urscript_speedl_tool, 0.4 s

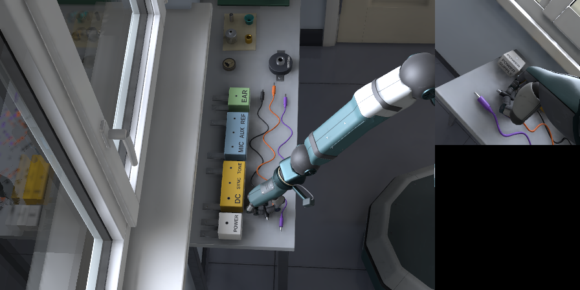R -3 1767 782, 4 100 -8, -99 3 -11, 0, tips 17 37 105, 19 56 107, 6 44 63. Camera 1766, -6 87 49, 100 7 0

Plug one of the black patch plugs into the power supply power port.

speedl(in_tool([0.019, 0.012, -0.097, -0.21, -0.26, -0.41]), a=5)
rq_move(255)
set_thumb([0.000, 0.000, 0.000])
set_index([0.000, 0.000, 0.000])
set_middle([0.000, 0.003, -0.001])
